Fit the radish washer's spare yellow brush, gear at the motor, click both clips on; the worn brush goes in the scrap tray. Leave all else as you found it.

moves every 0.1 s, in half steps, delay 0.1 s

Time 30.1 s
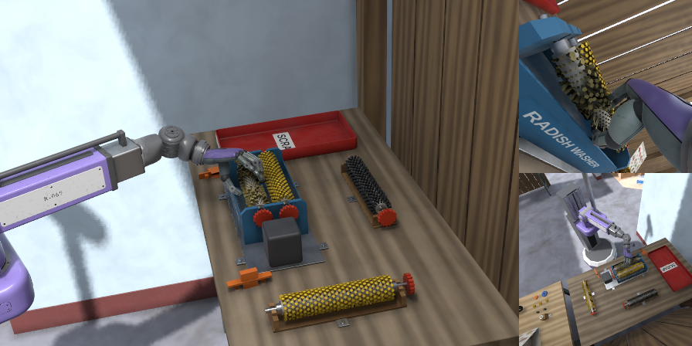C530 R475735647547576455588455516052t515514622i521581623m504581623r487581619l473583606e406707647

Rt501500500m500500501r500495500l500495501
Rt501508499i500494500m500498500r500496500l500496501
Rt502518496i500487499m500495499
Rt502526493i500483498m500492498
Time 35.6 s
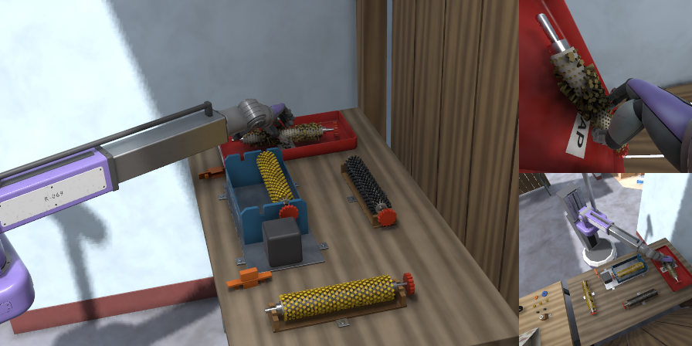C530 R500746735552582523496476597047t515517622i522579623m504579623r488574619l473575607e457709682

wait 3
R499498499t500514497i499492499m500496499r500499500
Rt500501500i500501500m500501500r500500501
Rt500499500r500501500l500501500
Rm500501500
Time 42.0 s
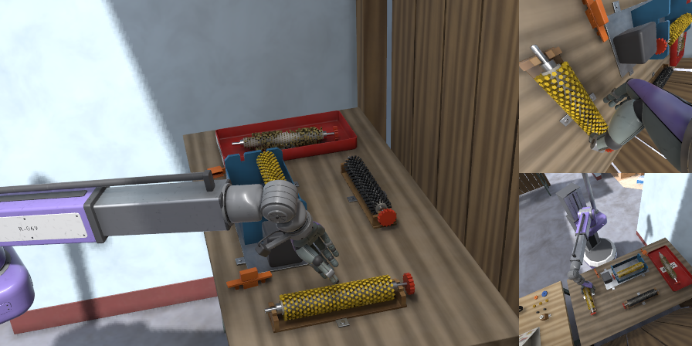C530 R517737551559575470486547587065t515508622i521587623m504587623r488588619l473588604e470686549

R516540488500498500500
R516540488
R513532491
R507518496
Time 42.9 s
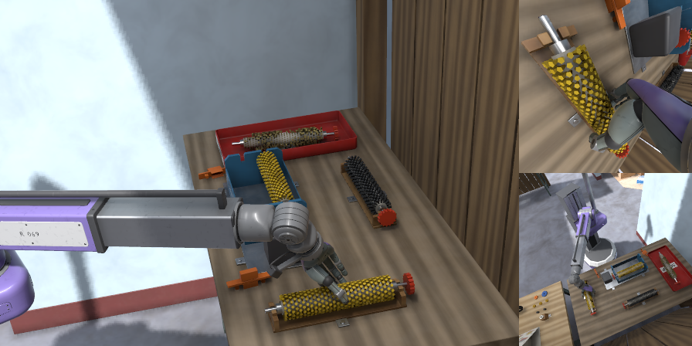C530 R521746548559575470484547587064t515508622i521587623m504587623r488587619l473588605e474695546

Ri500496500m500495500r500495500l500496501
Ri500496500m500495500r500495500l500497501
Rt500502500i500496500m500495500r500495500l500499500
Rt500502500i500496500m500495500r500495500l500499500
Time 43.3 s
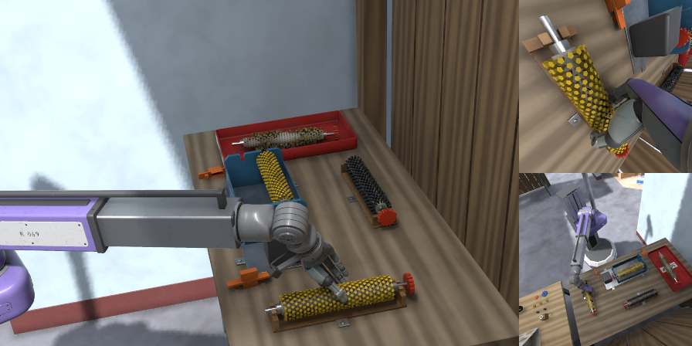C530 R521746548559575470484547587054t515512622i521582623m504581623r488581619l473584606e474695546

Rt500503500i500496500m500501500r500495500l500497501
Rt500503500i500501500r500495500
Rt500504500r500495500l500499500
Rt500508499i500495500m500496500r500499500l500497501
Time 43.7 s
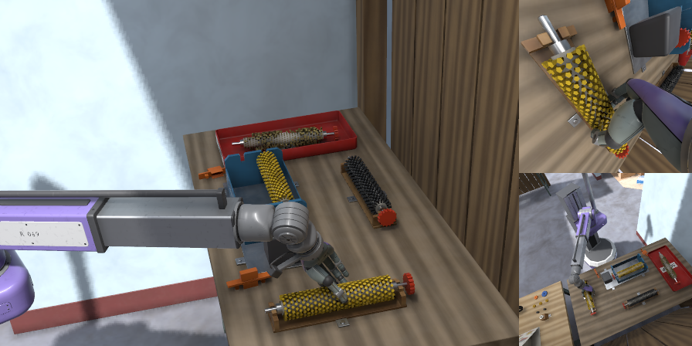C530 R521746548559575470484547587051t515515622i521582623m504581623r488575620l473581607e474695546

Rt501518496i500488499m500493499r500497500l500495501
Rt502526493i500484499m500491499r500496499l500496501
R499492499
R499484499t502526492i500484498m500490498r500495499l500498500
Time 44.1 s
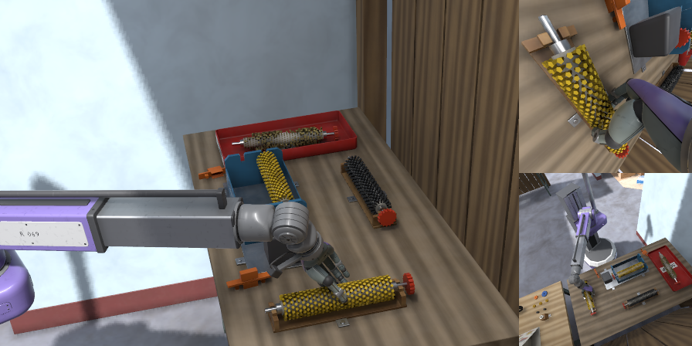C530 R521746548559575470484547587047t515517622i521580623m504580623r488575619l473577607e474695546

R499470499t502526493
R497458500t502525493i499483498
R499454501
R497460503
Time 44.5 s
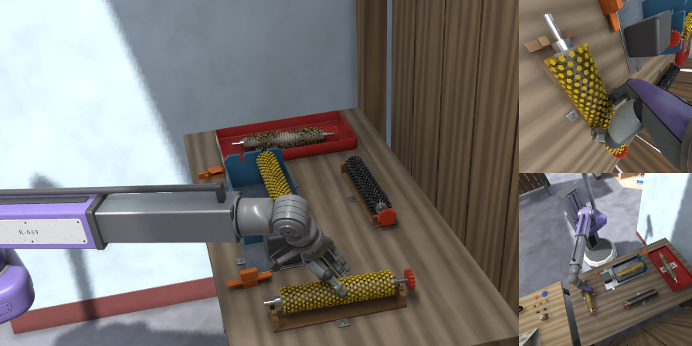C530 R521741548559575470484547587047t517518622i521580623m504579623r487573619l473575607e474691546

R497474503
R497486500t499526492
hold
hold
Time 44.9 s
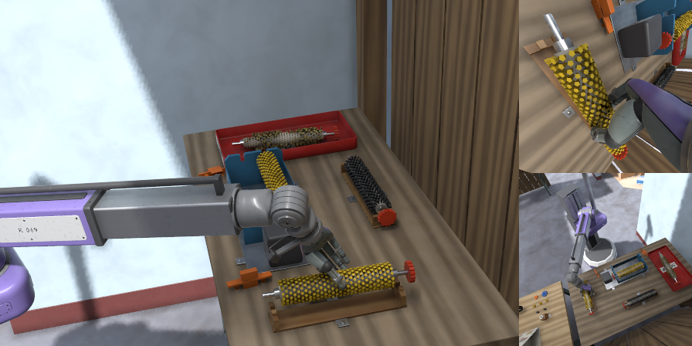C530 R521737548559575470484547587047t517518622i521580623m504579623r487573619l473575607e474687546

hold
R494480508501502499500
R492464518501506499500
R483448541506516498500
R475442562512526495500t498526492
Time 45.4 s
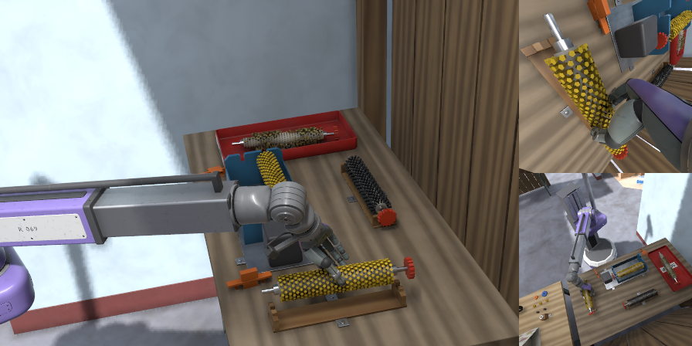C530 R521734549559575470486546588047t517518622i521580623m504579623r487573619l473575607e473685547

R468442576513532491500
R465446579513534491500
R465452581513536491500
R465456579515536490500
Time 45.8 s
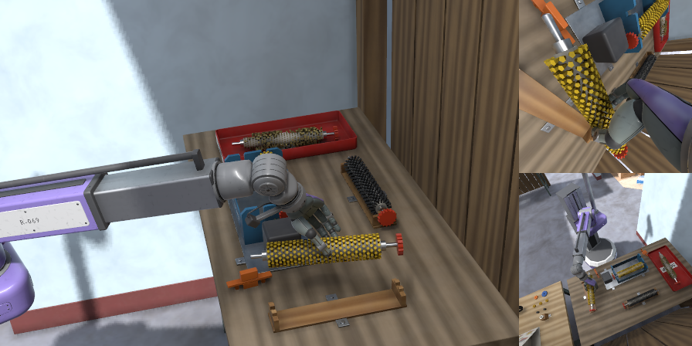C530 R514722564555575463509538592047t516518622i521580623m504579623r487573619l473575607e461676563

R466462576515534487500
R466464576514534485500
R466468576514534485500
R463470576515534487500
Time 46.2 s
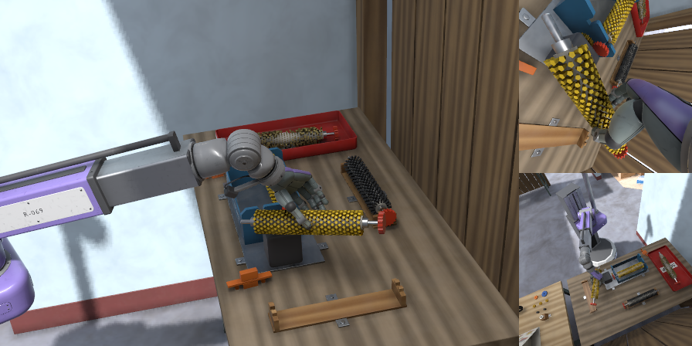C530 R509716578552574458532529590047t516517622i521580623m504579623r487573619l473575607e452674575

R461474574515532487500
R463476576515532484500
R463480576515532484500
R461482577515532484500
